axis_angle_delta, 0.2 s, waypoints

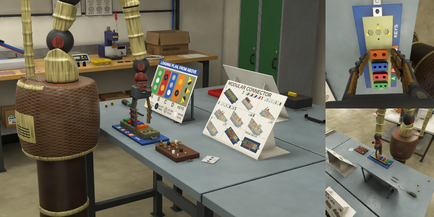R 312 -259 77, 0 1 -100, -97 26 1, 67. Base. Camera -1179 -1857 725, 69 67 -26, 70 -72 0

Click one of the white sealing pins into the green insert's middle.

position: -0.1 -5.7 3.0; rotation: -0.40 0.34 -0.85 0.7; gripper: 2.1
base: 0.0 0.0 0.0
